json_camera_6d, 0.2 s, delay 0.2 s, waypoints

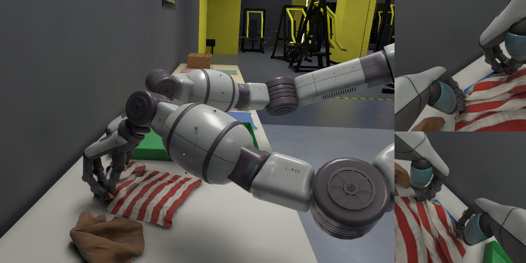R -220 85 1025, -4 94 34, -98 4 -20, 0, tips 23 57 152, 31 74 154, 6 56 152. L -233 142 873, -5 94 33, 99 8 -8, 0, tips 22 -49 155, 31 -67 156, 6 -65 154. Base. Camera 465, 2 -95 -32
{"right": {"position": [-0.220, 0.085, 1.025], "rotation": [0.203, 0.341, -0.918, -0.978, 0.037, -0.203], "gripper": 0.000, "thumb": [0.023, 0.057, 0.152], "index": [0.031, 0.074, 0.154], "middle": [0.006, 0.056, 0.152]}, "left": {"position": [-0.233, 0.142, 0.873], "rotation": [0.102, -0.325, 0.940, 0.993, 0.084, -0.079], "gripper": 0.000, "thumb": [0.022, -0.049, 0.155], "index": [0.031, -0.067, 0.156], "middle": [0.006, -0.065, 0.154]}, "base": [0.000, 0.000, 0.000]}

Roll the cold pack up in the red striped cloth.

{"right": {"position": [-0.221, 0.087, 1.026], "rotation": [0.203, 0.329, -0.922, -0.979, 0.042, -0.201], "gripper": 0.000, "thumb": [0.025, 0.081, 0.141], "index": [0.030, 0.056, 0.147], "middle": [0.007, 0.052, 0.149]}, "left": {"position": [-0.229, 0.159, 0.878], "rotation": [0.109, -0.318, 0.942, 0.994, 0.062, -0.094], "gripper": 0.000, "thumb": [0.023, -0.072, 0.146], "index": [0.029, -0.052, 0.150], "middle": [0.007, -0.059, 0.151]}, "base": [0.000, 0.000, 0.000]}
